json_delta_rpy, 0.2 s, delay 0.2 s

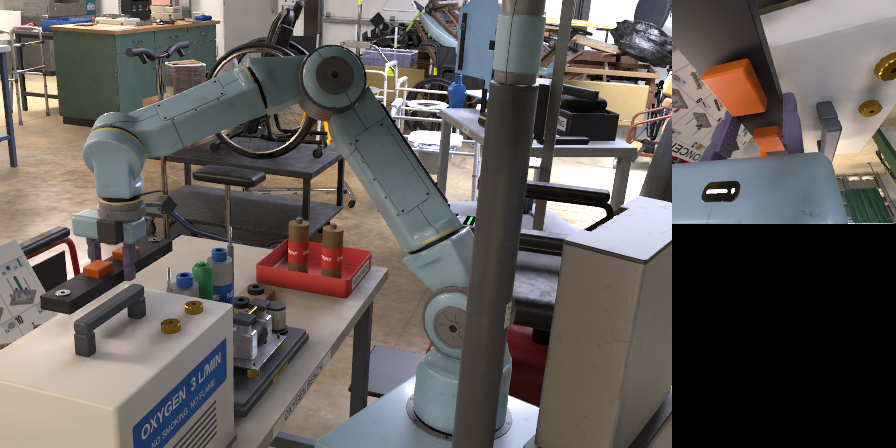R 478 318 291, -1 0 -100, -93 -36 1, 47. Base. Camera -420 925 735, 59 -74 -32, -77 -64 4

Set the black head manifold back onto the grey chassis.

{"arm": {"position": {"x": 15.4, "y": -45.3, "z": 0.9}, "grip": 0.53}}
